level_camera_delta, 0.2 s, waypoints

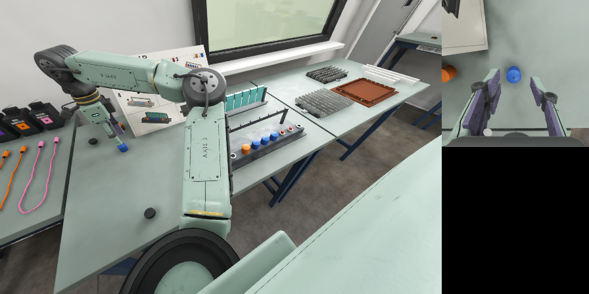R -385 378 393, 1 100 -1, 49 -1 -87, 48. Base. Camera 453, 0 74 67, 100 0 0

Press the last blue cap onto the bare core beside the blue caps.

R493502500501500501500 B500500500
